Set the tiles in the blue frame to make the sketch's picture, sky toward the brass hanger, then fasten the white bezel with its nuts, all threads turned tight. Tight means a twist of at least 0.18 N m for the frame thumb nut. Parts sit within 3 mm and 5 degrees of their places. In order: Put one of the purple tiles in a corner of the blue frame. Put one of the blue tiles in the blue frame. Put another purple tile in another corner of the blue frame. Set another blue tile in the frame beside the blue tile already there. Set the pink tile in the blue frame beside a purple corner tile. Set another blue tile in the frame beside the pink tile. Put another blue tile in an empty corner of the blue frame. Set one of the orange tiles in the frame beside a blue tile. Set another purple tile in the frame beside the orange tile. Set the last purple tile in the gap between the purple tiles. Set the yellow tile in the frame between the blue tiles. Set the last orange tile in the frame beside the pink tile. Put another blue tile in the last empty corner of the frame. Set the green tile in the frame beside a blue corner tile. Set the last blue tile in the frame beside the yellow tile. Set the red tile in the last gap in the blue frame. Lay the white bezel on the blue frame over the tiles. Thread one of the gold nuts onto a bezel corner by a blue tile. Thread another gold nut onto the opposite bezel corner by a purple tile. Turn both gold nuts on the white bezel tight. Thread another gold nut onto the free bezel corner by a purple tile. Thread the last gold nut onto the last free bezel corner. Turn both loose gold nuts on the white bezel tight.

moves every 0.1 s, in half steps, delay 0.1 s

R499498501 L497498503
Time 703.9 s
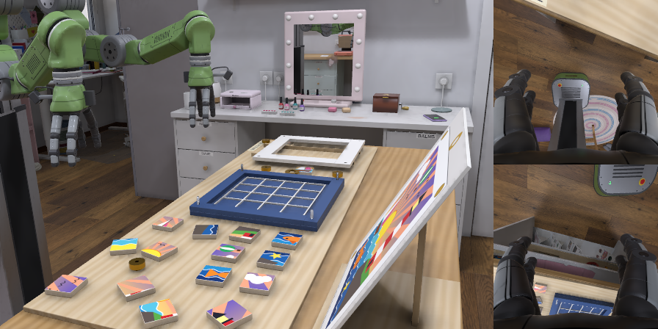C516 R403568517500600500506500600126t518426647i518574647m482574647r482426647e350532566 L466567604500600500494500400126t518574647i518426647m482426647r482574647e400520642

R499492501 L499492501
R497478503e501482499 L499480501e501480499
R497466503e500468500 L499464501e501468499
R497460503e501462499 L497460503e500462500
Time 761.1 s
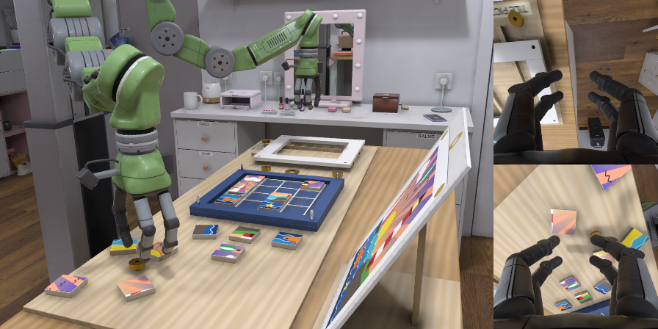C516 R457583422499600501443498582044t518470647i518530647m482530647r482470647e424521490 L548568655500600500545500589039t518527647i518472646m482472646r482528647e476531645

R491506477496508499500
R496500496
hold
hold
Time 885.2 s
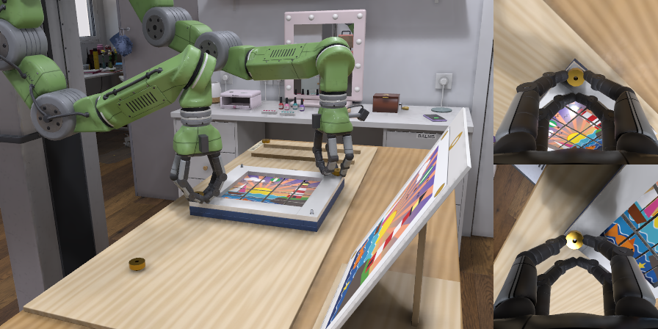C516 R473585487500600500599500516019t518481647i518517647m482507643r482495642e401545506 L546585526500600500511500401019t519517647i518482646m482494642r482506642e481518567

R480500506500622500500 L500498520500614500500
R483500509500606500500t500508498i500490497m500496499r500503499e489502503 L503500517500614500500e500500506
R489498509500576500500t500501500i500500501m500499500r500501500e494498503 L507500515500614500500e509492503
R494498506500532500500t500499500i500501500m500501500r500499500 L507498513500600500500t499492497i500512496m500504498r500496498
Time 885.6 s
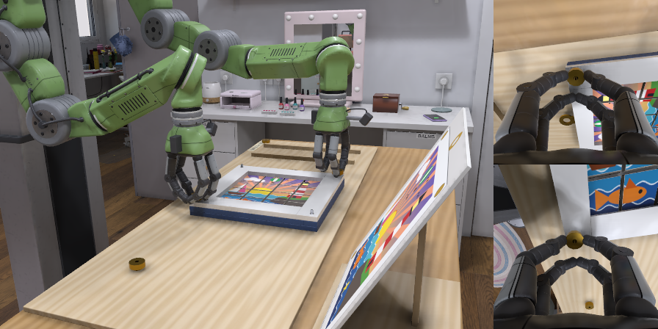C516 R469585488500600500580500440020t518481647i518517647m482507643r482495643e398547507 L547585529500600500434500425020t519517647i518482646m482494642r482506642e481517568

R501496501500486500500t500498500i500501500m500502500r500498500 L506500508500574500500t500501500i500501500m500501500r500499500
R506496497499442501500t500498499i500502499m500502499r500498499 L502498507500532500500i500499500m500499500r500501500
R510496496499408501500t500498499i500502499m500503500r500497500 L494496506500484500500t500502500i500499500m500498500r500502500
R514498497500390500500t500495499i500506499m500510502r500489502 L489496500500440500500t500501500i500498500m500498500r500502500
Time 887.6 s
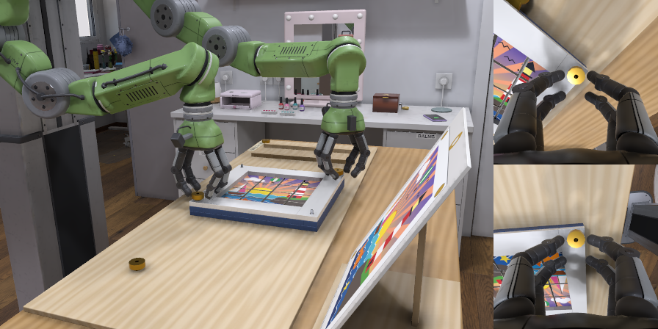C516 R473584496500600500402500521032t518476647i518524647m482523647r482477647e397532508 L552584522500600500588500548032t518524647i518476647m482477646r482523646e487514563

R480500497500384500500 L510498515499384499500
R482498493500384500500 L506498517500384497500
R483498492500384500500 L502498518500386500500
R486498489500386500500 L499498518500386500500
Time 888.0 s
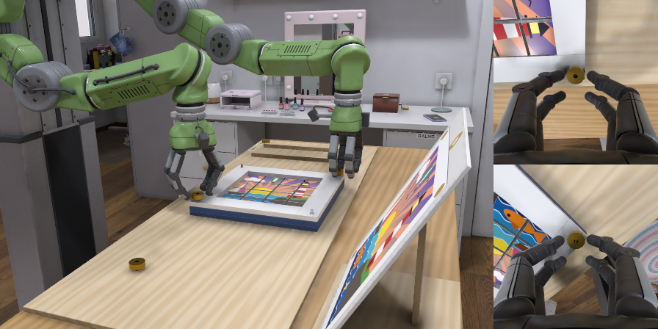C516 R469584496500600500419500441032t518476647i518524647m482523647r482477647e393528508 L555584525500600500523500597032t518524647i518476647m482477646r482523646e488514565

R489500486500386500500 L496498521500384500500
R493500485500386500500 L492500520500386500500
R496500485500384500500e501492499 L487498516500386500500
R498500484500398500500t500505500i500495500m500495500r500505500 L485498513500386500500
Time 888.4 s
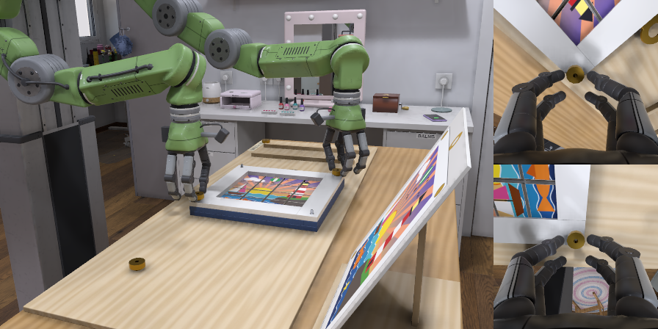C516 R468584493500600500490500400032t518476647i518524647m482523647r482477647e392525508 L554584529500600500443500582032t518524647i518476647m482477646r482523646e486519567

R498500490500426500500 L483500512500384500500
R500500494500456500500t500505500i500495500m500495500r500505500 L483502509500400500500t500494499i500506499m500505500r500496500
R500500497499482499500t500505500i500498500m500495500r500505500 L486502506500426500500
R499500501499496499500t500501500m500498500r500502500 L492500503500456500500t500494499r500496500
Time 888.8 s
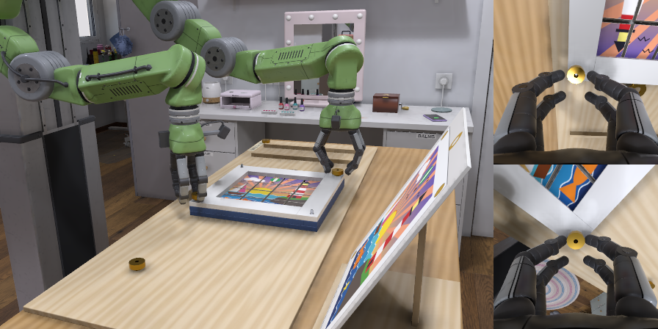C516 R468584490500600500537500407024t518480647i518521647m482519647r482481647e393524508 L551584531500600500402500519027t518521647i518478647m482478646r482522646e483523569

Rt500510496i500487495m500488495r500512495 L496498501500482500500t500499500i500501500m500505500r500496500
Rt500518492i500474488m500477489r500523489 Li500499500m500505500r500496500
R499500499t500523489i500465482m500470484r500529484 Lr500496500
Rm500479488r500521488 Lt500494498i500507498m500505498r500495498
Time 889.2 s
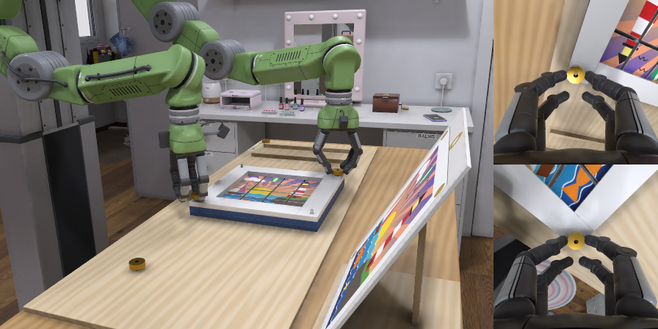C516 R468585491500600500537500407020t518483646i518519646m482506642r482494642e392524508 L551584531500600500400500506024t518520647i518479647m482484646r482517646e483523569

R496498501500514500500t500524488i500466483m500480489r500520489 L500498500500514500500t500487495i500518494m500514494r500485494
R494498506500540500500t500524489i500468484m500481490r500519490 L506498500500540500500t500481492i500527489m500522489r500478489
R496498510500572500500t500523489m500482490 L510498498500570500500t500480492i500527488m500520490r500480490
R497498514500598500500 L511498494499594499500t500479491i500527487m500515491r500485492
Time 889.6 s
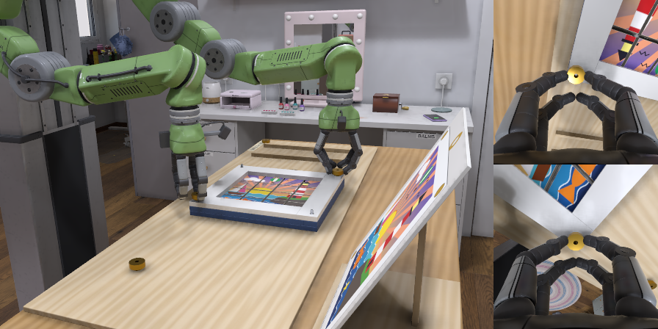C516 R468585491500600500519500402019t519483646i518518646m482505642r482495642e392526508 L552585531499600500403499525020t518519646i518483646m482495642r482506642e485521568

R500498517500610500500t500522490i500469485m500483490r500517490 L513498490499608499500t500478489i500529485m500517490r500483490
R503498517500616500500 L513498487500614500500t500477489i500530485m500518490r500482490
R507498515500616500500t500521490i500470486m500484491r500516491 L510498484500614500500t500478490i500529486m500517491r500483491
R509498514500616500500t500520491m500484492r500516492 L505496483499614499500i500529485m500517490
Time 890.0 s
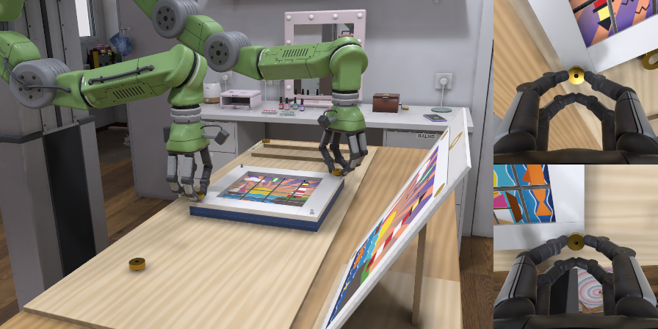C516 R469585494500600500443500418019t519483646i518518646m482505642r482495642e393530508 L555585528499600500449499586019t518518646i518483646m482495642r482506642e488516566

R511498511501616499500i500471487m500485492 L501496482499614499500
R514498508501614499500r500515492 L498498482499614499500
R516498504500614500500 L493498482500614500500
R516498501500614500500 L490496482500612500500
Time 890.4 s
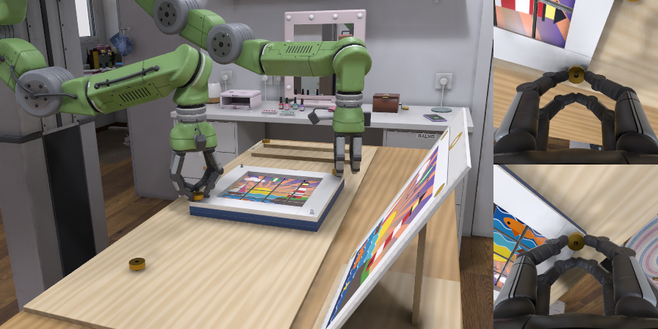C516 R471585496500600500401500487019t519483646i518519646m482505642r482495642e396534508 L555585524500600500530500595019t518518646i518483646m482495642r482506642e489512563

R517498497500616500500t499519492i501472488m500486493r500514493 L487498485500612500500
R514498494500616500500 L484498487499614499500
R513498490500614500500t499518492 L481498490499614499500
R511500489499614499500i501473487m500487493r500513493 L480498495500614500500
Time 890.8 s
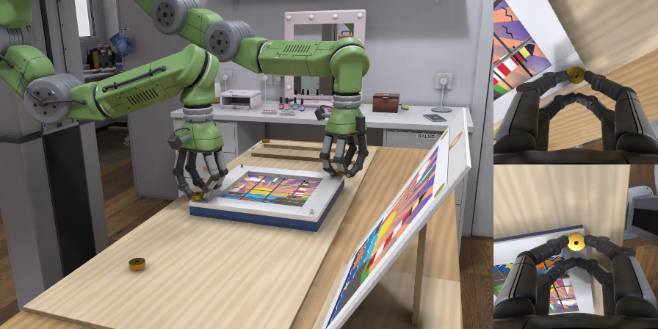C516 R474585495500600500425500566019t518484646i518519646m482505642r482495642e400537507 L552585521500600500591500542019t519518646i518483646m482495642r482506642e487513562

R508500486499614499500t500517492i501473488e514510497 L479498499500614500500
R505498486500614500500e511510497 L479498502500614500500
R503498483500614500500e510512496 L480498506500614500500
R500498483499616499500e507514496 L482498510500614500500
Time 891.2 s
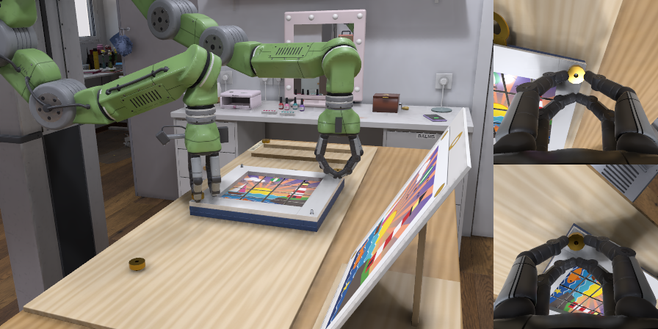C516 R476585492500600500499500600019t518483646i518519646m482505642r482495642e402540506 L548585521501600500592500461019t519518646i518483646m482495642r482506642e483516564

R494498483499616499500 L485498513500614500500
R491500483500614500500 L487498516501614501500
R489500486500614500500 L490498519501614501500
R486498489499614499500 L495498520500614500500t500480491i500529486m500516491r500484491
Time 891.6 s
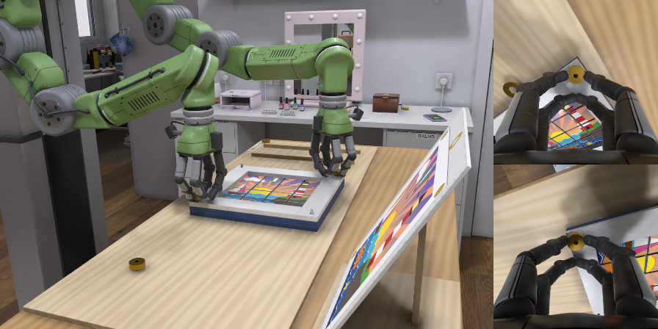C516 R474585489500600501574500568019t518483646i518519646m482505642r482495642e402543506 L546585524500600500533500406019t518517646i518482646m482495642r482506642e480518566

R486498492499614499500 L497498520500614500500
R483500495500616500500 L502498518500614500500
R482500499500616500500 L506498517500614500500
R482500502499614501500t500519492i501472487m500486493r500514493 L510498515500614500500
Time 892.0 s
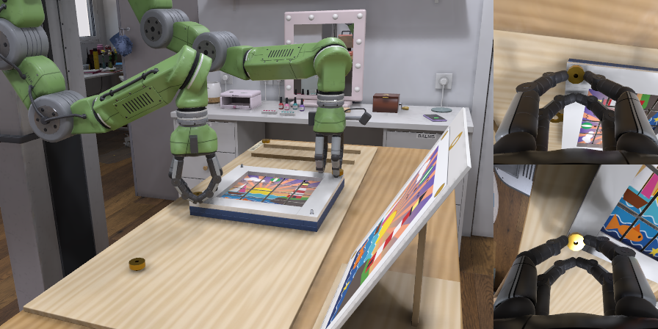C516 R471585488500600501600500490019t518483646i518518646m482505642r482495642e399546506 L546585528500600500453500412019t518517646i518482646m482495642r482506642e480518569

R485500504499600501500t500510497i500485495m500493497r500507497 L510498513500600500500t500489496i500516494m500508496r500492496
R489500503500574500500t500499500i500499500m500499500r500501500 L509498508500574500500t500499500i500501500m500501500r500499500
R493498499500532500500i500501500m500501500r500499500 L503498503501532499500t500501500i500499500m500499500r500501500
R499498496500484500500t500499500i500502500m500501500r500499500 L497496497501484499500t500501500i500498500m500499500r500501500
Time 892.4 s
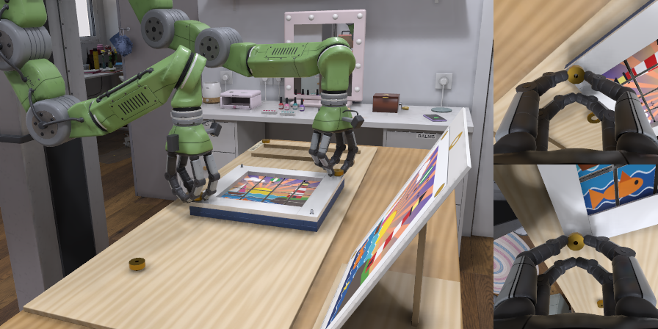C516 R469585489500600500574500433022t518481647i518519647m482506643r482494643e398548507 L548585530500600500410500457022t518519647i518482646m482494642r482507642e481515569

R504498493500442500500t500499499m500502499r500498499 L491496492500440500500t500501500i500498500m500498500r500502500
R511498491500408500500t500499500i500502500m500502500r500498500 L489496489500408500500t500502500i500498500m500498500r500502500
R515498493500390500500t500495500i500504500m500511502r500489502 L487498487500392500500t500505500i500496500m500489502r500510502
R517498500500386500500i500503500m500513503r500487503 L489498486500388500500i500496500m500487503r500512503
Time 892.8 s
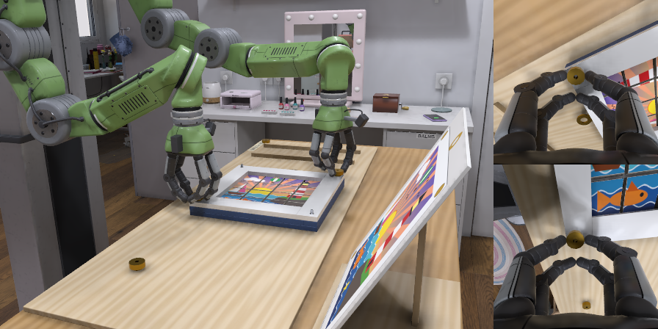C516 R471585487500600500597500475026t518479646i518521647m482509643r482491643e400546506 L547584528500600500440500420026t518521647i518479646m482492643r482509642e480517568

R516498504500386500500t500497500m500512503r500488503 L493498485500388500500t500502500m500488503r500512503
R514498508499384499500t500501500m500508502r500492502 L496498485500386500500i500499500m500492502r500508502
R513498510499384499500t500501500 L498500484500386500500m500495501
R511498514500386500500 L504498484499386499500m500497501r500503501
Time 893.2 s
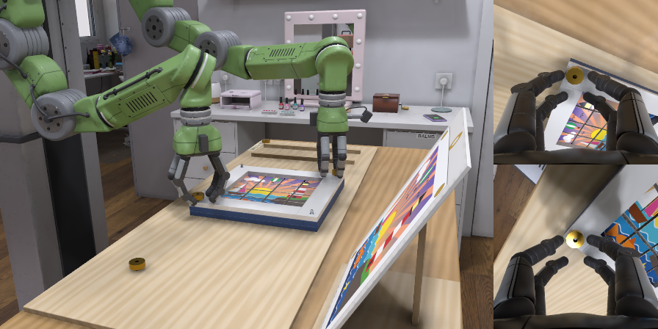C516 R474585488500600500583500556032t518476647i518524647m482522646r482478646e402543506 L546585525500600500518500402033t518524647i518476646m482479646r482522646e481518566

R509498517500386500500 L507498487499386499500
R506500517500386500500e497468503 L510498490500388500500e508498494
R502498518500384500500e499474501 L511498491500388500500e518488487
R496498518500386500500e493480504 L514496494500386500500e521482487
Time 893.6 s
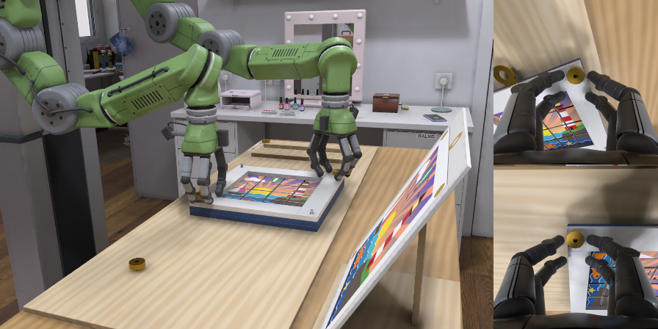C516 R476585491499600500513500599031t518476647i518524647m482523646r482477646e403538506 L548585522500600500585500447033t518524647i518476646m482477647r482524646e483517564

R495498517500386497500r500499501e490484504 L514498497500386500500e521482490
R492498517500386500500 L516498501499386499500e518484493
R487498516500386500500r500499500 L514498505500388497500
R485500513500384500500 L513496510500388500500
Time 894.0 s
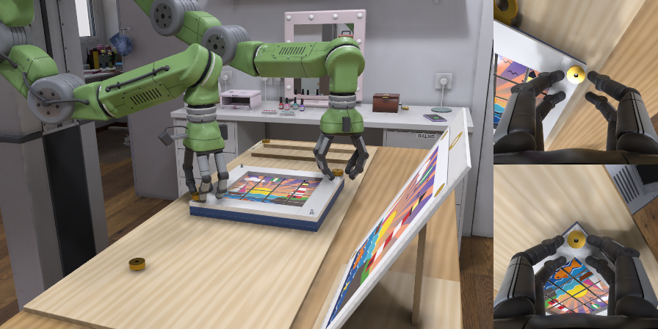C516 R475584495500600500435500576031t518476647i518524647m482523646r482476647e400535507 L552585521500600500596500527033t518524647i518476646m482477647r482524646e487513563

R482500510500384500500 L513496513500386500500
R482498507500386500500 L510498515500386500500
R480498503500386500500 L506500517500386500500
R482500499500386500500 L503496517499386499500
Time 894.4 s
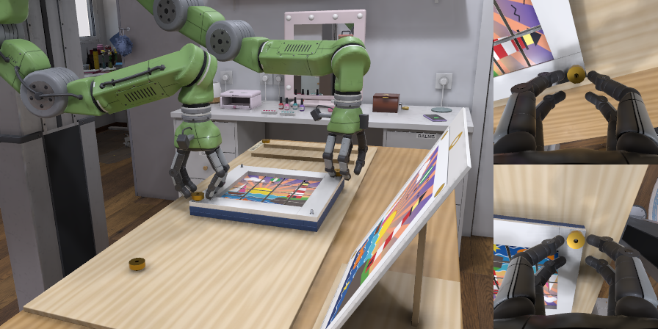C516 R472585496500600500400500502031t518476647i518524647m482523646r482476646e396532508 L554585524500600500545500589033t518524647i518476646m482477647r482524646e489512563

R482500493500386500500 L497498520500388497500
R483498492500384500500 L495498520500388500500
R484498490500384500500 L493498518500386500500
R489500486500386500500 L490500519500386500500
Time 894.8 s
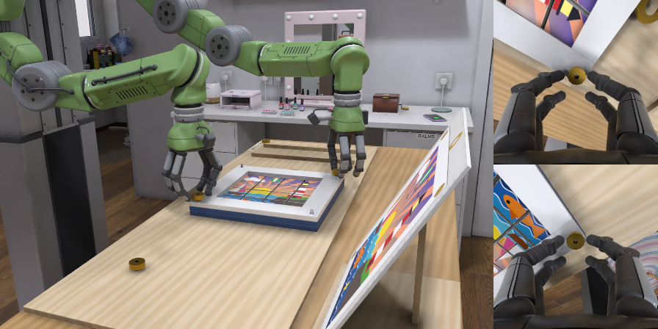C516 R469584495500600500432500426031t518476647i518524647m482523646r482476646e392528508 L555584527500600500465500594033t518524647i518476646m482477647r482524646e487516566

R491500483500386500500 L486502514500402500500t500495500i500505500m500505500r500495500
R494500483500386500500 L489500509500428500500i500510500
R497502486500400500500t500505500i500495500m500496500r500505500 L493500504500456500500t500495500i500505500m500505500
R500502492500426500500r500510500 L494500503500480500500t500499500i500505500m500505500r500495500
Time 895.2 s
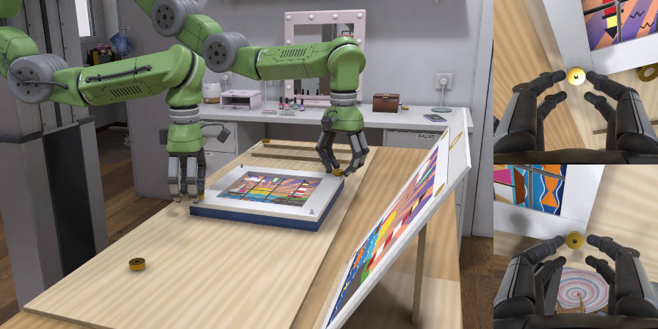C516 R467585491500600500508500400031t518476647i518524647m482523646r482476646e392525508 L553585530500600500416500554025t518521647i518480647m482480647r482520646e485519568

R501500493500456500500t500505500i500495500r500504500 L497500503i500499499m500505500r500495500
R500498497500480500500t500501500i500495500m500496500r500505500 Lt500497499i500503499m500501500r500499500
Ri500494500m500496501r500503500 Lt500488496i500515494m500512495r500488495
Rt500500499i500498499 Lt500480491i500527488m500523488r500477488
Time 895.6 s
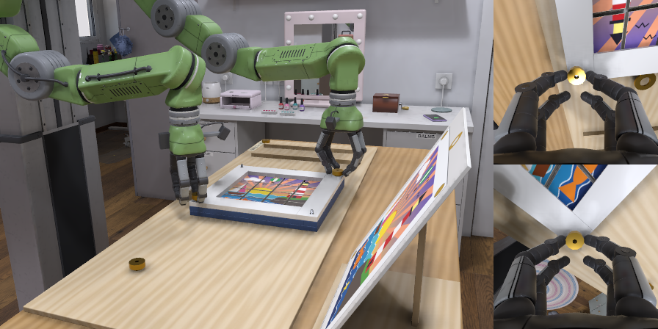C516 R468585490500600500536500407023t518479647i518519647m482518646r482483646e393524508 L553585530500600500413500550024t518521647i518480646m482484647r482516646e485519568

Rt500506498i500493497m500496498r500505498 Lt500475488i500534482m500530483r500471483
R497500503500514500500t500516494i500481491m500484492r500517492 L500498500500514500500m500521488r500480489
R496500507499536499500t500524490i500470485m500473485r500527485 L503498497500536500500t500476489i500534483r500481490
R497498511499564499500t500525488i500467482m500474485r500526485 L506498494500564500500
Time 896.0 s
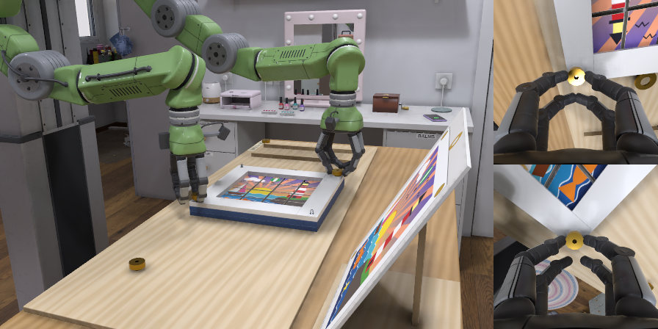C516 R468585490500600500529500404020t518481646i518517646m482508643r482494642e392525508 L553585530500600500417500556020t518518646i518482646m482495641r482506641e486518567

R497498514500590500500t500525489i500466483m500480489r500520489 L507498490499594499500
R500498517500608500500t500524489 L505498486499612499500
R504498518500614500500i500467483m500481490r500519490 L503498483500618500500
R507498515500614500500t500523490 L500498483500620500500
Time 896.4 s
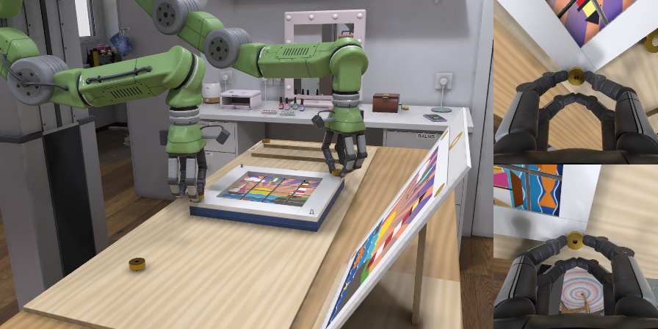C516 R468585494500600500463500407019t518482646i518517646m482506642r482496642e392528508 L554585527500600500472500596020t519518646i518482646m482495642r482505642e488514565

R509498514501614499500t500522490i500468483m500482490r500518490 L496498482500620500500
R513498513500614497500i500469484m500482490r500517490 L491498483500618500500
R514498508500614500500t500521491i500470485m500483491r500516491 L489498486500618500500
R516498504500614500500m500484492 L484498487500618500500
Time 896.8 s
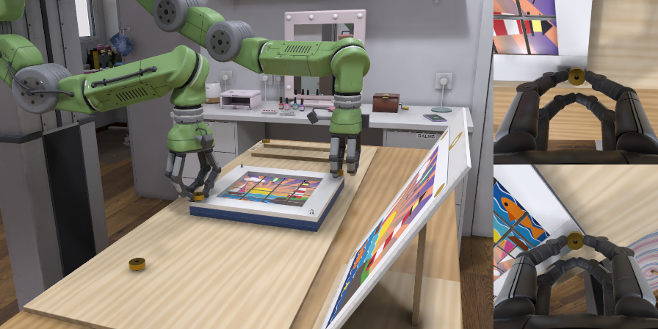C516 R470585496500600500406500465019t518482646i518517646m482506642r482496642e395532508 L554585523500600500556500583020t519518646i518483646m482495642r482505642e488512563

R517498503500614500500i500470486r500515492 L481498490500620500500
R516498498500614500500t500520491i500471486 L479498493500620500500
R514498494500614500500 L477498497500618500500
R514498491500616500500m500485492r500514492 L477498503499618501500
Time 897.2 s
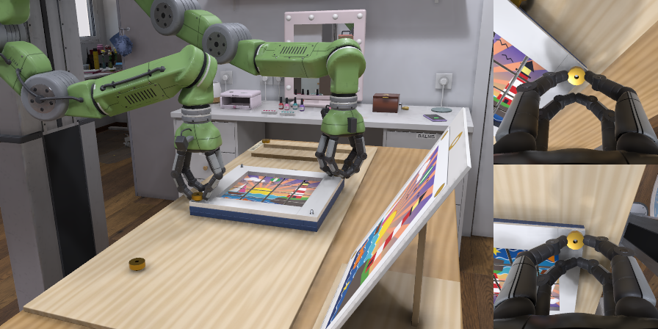C516 R474585496500600500411500546019t518482646i518517646m482507642r482496642e399536507 L551585521500600501599500510020t519518646i518483646m482495642r482505642e485515563

R511498489499614499500t500519492i500472487m500485493 L479498507499620501500
R507498487499614499500r500514493 L480498512500620500500
R504500484500614500500 L483498514500620500500
R501500484500614500500m500486493r500513493 L486498514500620500500
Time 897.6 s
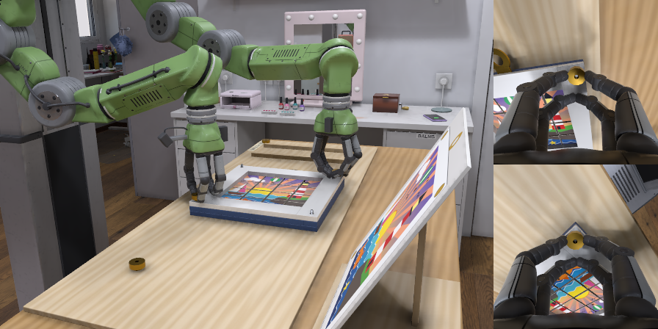C516 R476585493500600500475500597019t518482646i518517646m482507643r482496642e402539506 L547585523501600500572500431020t519519646i518483646m482495642r482505642e481518565

R498498484500614500500 L489498517500618500500
R494498483499616499500 L490498519501612501500
R490500485499616499500t501519492i500474488m500487493r500512493 L499498518500600500500
R490500487500608500500t501518493m500488494 L502500516500584500500t499480491i501529486m500515492r500485492
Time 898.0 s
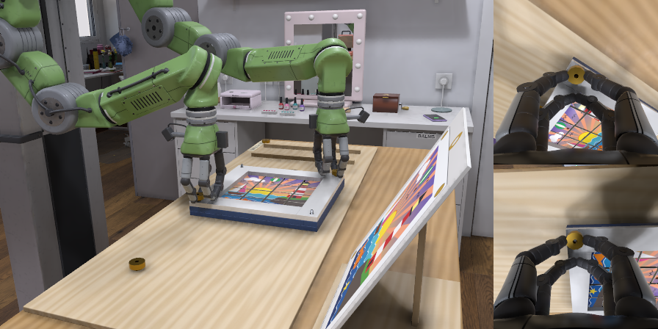C516 R476585490500600500555500583019t518482646i518517646m482506643r482496642e402542506 L545585526500600500497500400019t519517646i518483646m482495642r482505642e480519568

R487500490500598500500r500512494 L502500513500570500500t499479491i501530485m500516491r500484491
R487500493500584500500i499474488 L502500510500556500500t499478490i501531484m500517490r500483490
R490500496500570500500r500511494 L502500507500544500500i501532484r500483491
R493500493499556501500t500516494i499478491m500491496r500509496 L501500504501530501500i501531485m500517491
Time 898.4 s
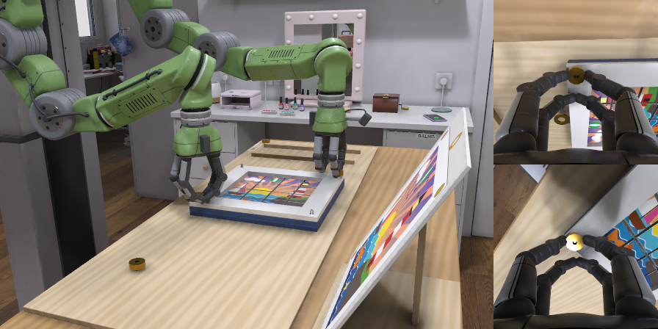C516 R473585488500600501595500531019t518482647i518517647m482506643r482495642e401544506 L546585528500600500452500412019t520518646i518483646m482495642r482505642e480518569

R493500496500544500500t500515494i499479491m500492496r500508496 Lt498478490i501531485
R494500497500528500500i499479491 L499500501500504500500i502531485r500484491
R497500500500512500500i499479491 Lt498479491i502530485
Li502530485m500516491r500484492
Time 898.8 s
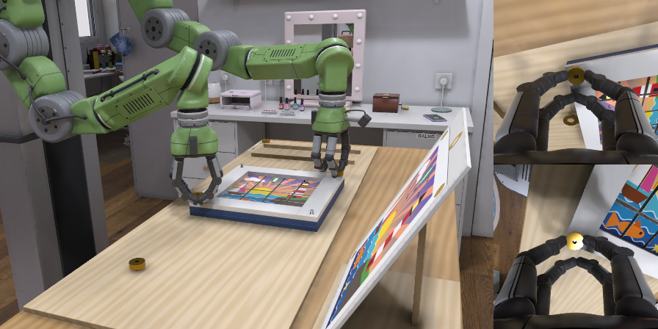C516 R472585487500600501600500505019t518481647i518517646m482507643r482495643e401545506 L546585529500600500444500417019t519518646i518483646m482495642r482505642e480518569

Li502530486
Li502530486
R497500500500512500500 L499500501500510500500i502530486m500516492r500485492
R494500500500528500500 L500500503500526500500t499480491i502529486
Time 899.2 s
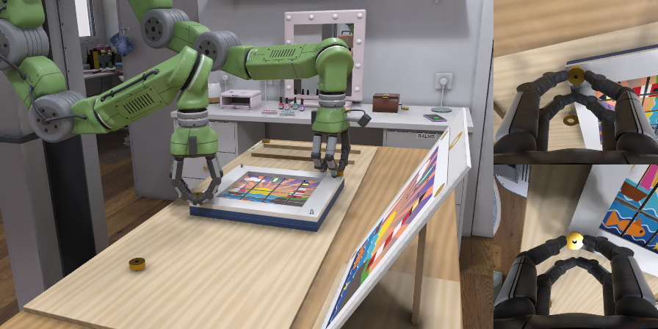C516 R472585488500600501600500502019t518481647i518517646m482507643r482495643e401545506 L547585529500600500443500418019t519518646i518482646m482495642r482505642e480518569

R492500500499538499500 L500500506500534500500i502529486m500515492
R493500502499538499500 L503500506500534500500i502529486
R493500502500534500500 L501500504500532500500i502529486
R493500502500530500500t502516494i499478491m500491496 L500500506500528500500i503530485
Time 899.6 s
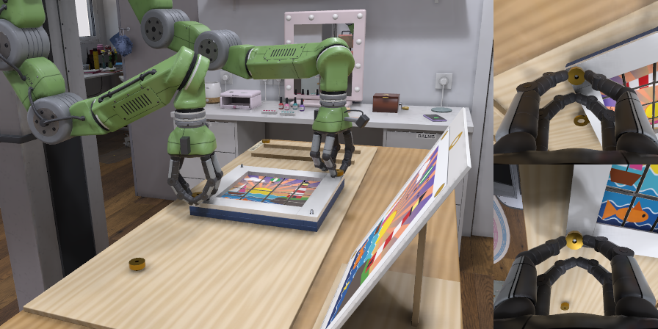C516 R471585487500600500597500477020t517481647i518517646m482507643r482495643e400546506 L548585529500600500425500433019t519518646i518483646m482495642r482505642e481517569

R494500503499522501500t502518493i499478490m500490495r500510495 L496500507501520501500i503529486
Ri498477490m500489494r500511494 Lt499481492i503529486
Ri498478491 Li503529486
Ri498478491m500489495 Li503529486r500486492
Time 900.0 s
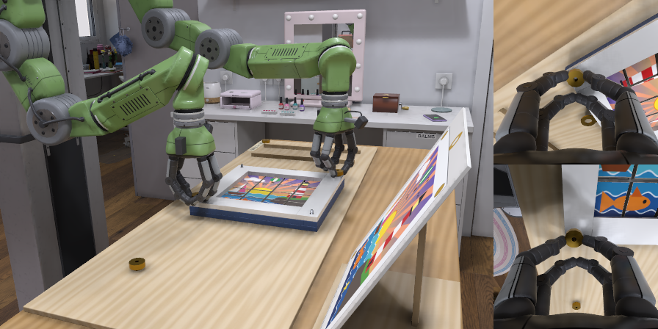C516 R470585487500600500595500467019t518481647i518516646m482507643r482495642e399546506 L548585529500600500420500440018t519517646i518483646m482495642r482505642e481516568

Ri498478491 Lt499482493i503528487r500486493
R499498507t501509497i499489496m500495498r500505498 L493500507500500500500i503528487m500514493r500487493
Rt500499500i500499500m500499500r500501500 Lt498483493i503527487
R499498507i500501500m500501500r500499500 Li503527488m500513494
Rt500498500i500501500m500501500r500499500 L494500509t498484493i504526488m500512494r500489494
Rt500499500i500502500m500502500r500498500 Li504525489m500511494r500489495
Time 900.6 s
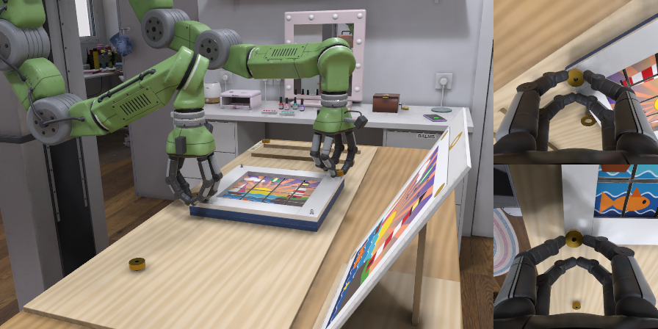C516 R471585487500600500594500467023t517478647i518518646m482508643r482494643e399546506 L548585529501600500420501440018t519517646i518483646m482495642r482505642e481517569

Rt500498500i500502500m500502500r500497500 Lt499485494i504524489r500490495
R500498506500488500500t501496500i500506500m500510502r500488502 Li504524489
R503496506500466500500t501496499i500506500m500512502r500486503 Li504524489m500510495
R506496506500450500500t501499500m500511503r500488503 Li504524489r500490495
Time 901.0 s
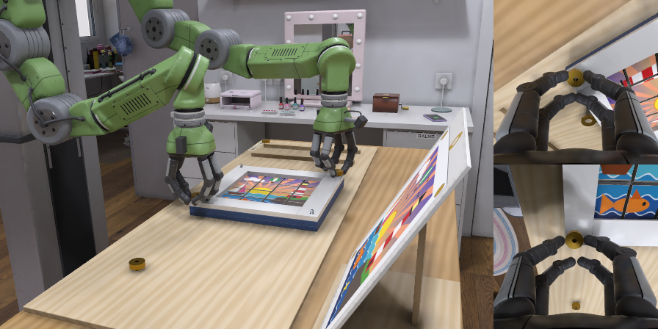C516 R471585488500600500596500473030t518475647i518521646m482513644r482488644e400546506 L548585529500600500420500440019t519517646i518483646m482495642r482506642e481517569

R506496506500448500500t500502500i500502500m500507502r500492502 Li504524489
R506498503500452500500t500507500i500495500m500498501r500503501 Lt498485494i504524489r500491495
R506500503500452500500i500490500r500504500 Li505523490
R503500503500462500500t500506499i500494500 Lt498486494i505523490
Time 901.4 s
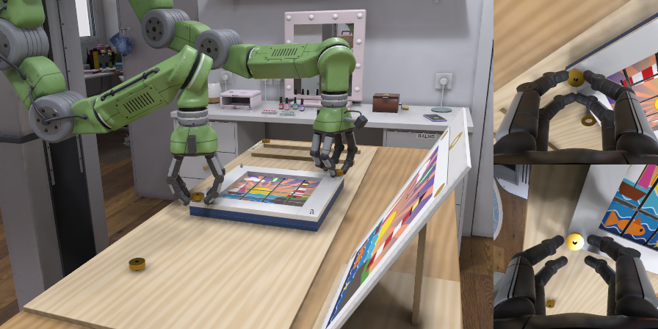C516 R472585488499600500599501510028t518478647i518522647m482520646r482480647e401545506 L548585529500600500420500440019t519517646i518483646m482495642r482506642e481517569

Rt500501500i500495500m500496500r500504500 Li505523490
Rt500505498i500494498m500495498r500505498 Lt499485494i505524490
Rt500514495i500481492m500483493r500518493 Li505524489r500490495
Rt500522490i500470485m500473486r500527486 Li505524489
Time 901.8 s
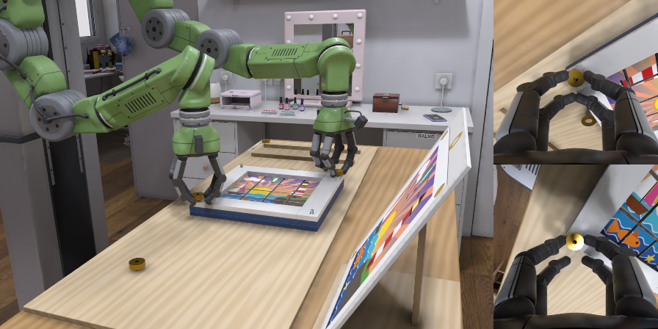C516 R473585488499600500597500522021t518481647i518518647m482515645r482486646e401545506 L548585529500600500420500440019t519517646i518483646m482495642r482506642e481517569

R497498503499508499500t500524489i500467482m500474486r500526485 Li505524489
R496498501499524499500t500524489i500466483r500520489 Li505524489
R494496503500532500500i500467483m500481489 Li505524489
R493496502500534500500t500523490i500468484m500482490r500519490 L494500506i505524489
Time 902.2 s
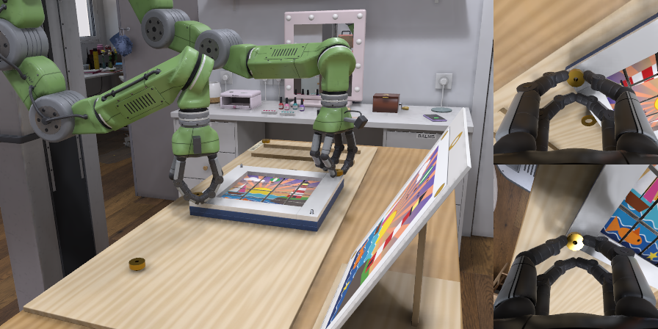C516 R472585488500600500599500512018t518482646i518517646m482505642r482495642e401545506 L548585529501600500420500440019t519517646i518483646m482495642r482506642e481517569

R496498501500530500500i500469484r500518490 Li505524489
R496498501500526500500 Li505524489
R496498501500520500500t501522490i500471485m500483491r500517490 Li505524489
R497498503i500471486m500484492r500516491 Li505524489
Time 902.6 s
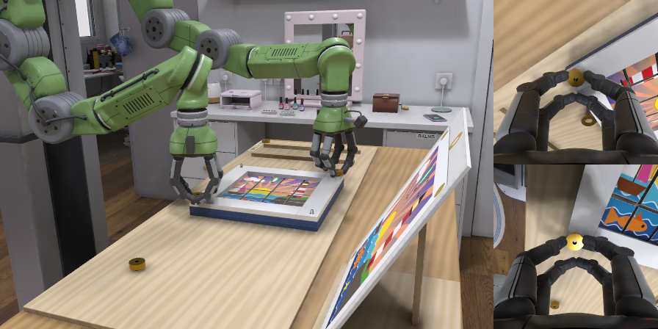C516 R472585488499600500600501492018t517482646i518516646m482506642r482495642e400546506 L548585529501600500420500440019t519517646i518483646m482495642r482506642e481517569

Rt501521491i500472487r500516492 Li506524489
Li506524489
Li506524489
R497498503500506497500i499473487m500485492r500515492 Li506524489
R497498503499514499500t502520492i499474488m500486493 Li506524489
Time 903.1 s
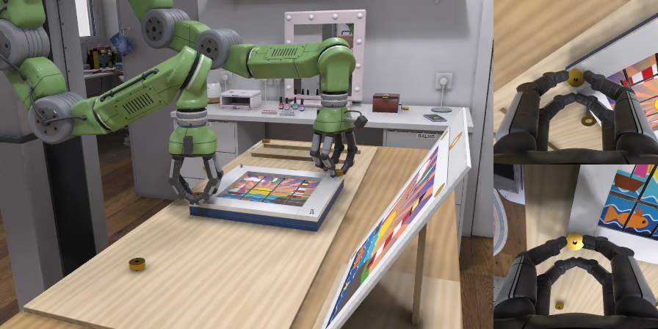C516 R471585488500600500599500488019t517482646i518516646m482506642r482495642e400546506 L548585529500600500420500440019t519517646i518483646m482495642r482506642e481517569

R497498503500518500500i499474488r500514493 Li506524489
R497498503500518500500i499474488 Li506524489
R497498503500512500500t501520492i499475488m500487493r500513493 Li506524489
R497498503500506500500t501519492i499475489 Li506524489
